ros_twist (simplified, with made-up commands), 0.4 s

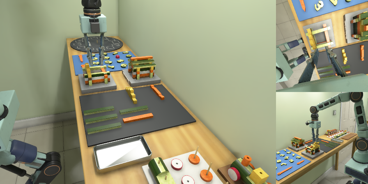R 443 127 140, 0 0 -100, 100 2 0, 30. Base. Camera 342 -629 448, 32 79 -53, 94 -35 5

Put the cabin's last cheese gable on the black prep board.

twist: {linear: {x: -0.079, y: 0.081, z: -0.001}, angular: {x: 0.00, y: 0.00, z: 0.00}}
gripper: {position: 0.030}
cmd_vel: {linear: {x: 0.000, y: 0.000}, angular: {z: 0.000}}
